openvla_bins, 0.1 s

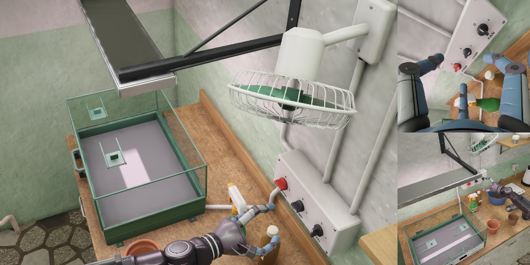R 167 221 1028, 84 -27 47, -11 77 63, 84, tips 0 -50 147, 43 25 147, -44 25 147. Camera 1990, 0 -75 -66

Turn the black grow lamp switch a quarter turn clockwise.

123 129 124 129 130 127 151 128 128 128 128 128 128 128 128 128
